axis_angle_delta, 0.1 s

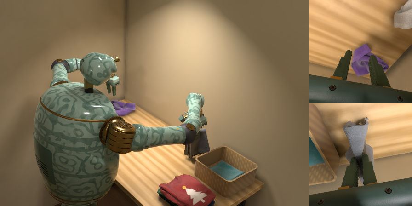R 649 -121 164, 22 1 -98, -1 100 0, 10. L 509 490 213, 16 7 -99, -17 98 4, 34. Base. Camera -548 -1109 1041, 60 68 -42, 76 -64 6

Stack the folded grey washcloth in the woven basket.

right position: 0.2 -0.8 -0.2; rotation: 0.96 -0.28 -0.02 0.9; gripper: 0.5
left position: 0.0 0.0 0.0
base: 0.0 0.0 0.0
